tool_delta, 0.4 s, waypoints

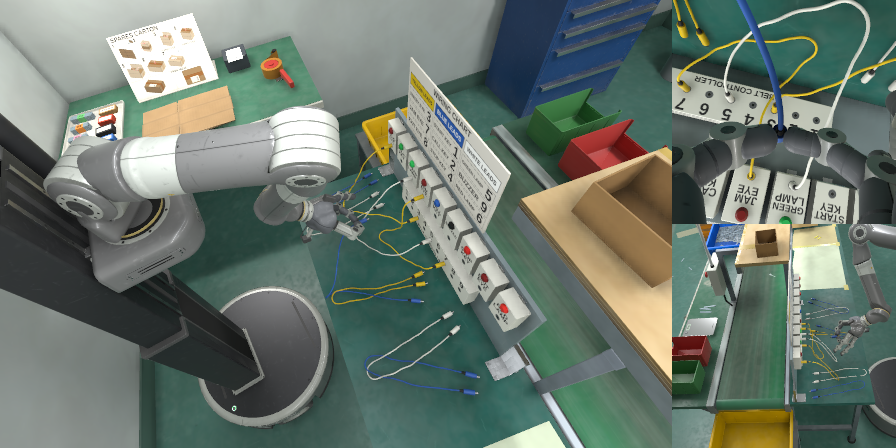R -46 868 571, 73 66 18, -39 17 91, 4, tips 0 -18 160, 30 93 177, 0 10 162, -30 93 177. Base. Camera 1781, -11 83 54, 99 13 0

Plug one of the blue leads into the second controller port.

R497499513501500499496t500511493i500501499m500484490r500501499 B500500500
